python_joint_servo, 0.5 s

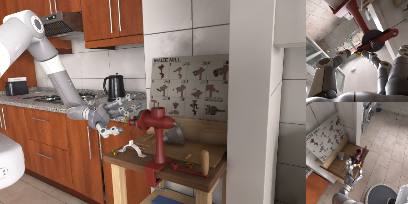R joints -44 52 -14 104 -91 105 68, 539 9 161, 13 -99 -11, 80 4 60, 31, tips 0 -30 176, 30 122 160, 0 24 177, -30 125 157. Torso joints 796. Base. Camera 10 -628 389, 73 66 -18, 66 -75 -4
arm.servo_j([-0.762, 0.913, -0.239, 1.820, -1.581, 1.828, 1.181])
arm.gripper.move(0.031)
arm.move_thumb(0.000, -0.030, 0.176)
arm.move_index(0.030, 0.122, 0.160)
arm.move_middle(0.000, 0.024, 0.177)
arm.move_ring(-0.030, 0.125, 0.157)
torso.move(0.796)
base.move(0.000, 0.000, 0.000)

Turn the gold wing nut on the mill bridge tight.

arm.servo_j([-0.798, 0.960, -0.288, 1.801, -1.608, 1.872, 0.796])
arm.gripper.move(0.027)
arm.move_thumb(0.000, -0.028, 0.176)
arm.move_index(0.030, 0.125, 0.157)
arm.move_middle(0.000, 0.027, 0.179)
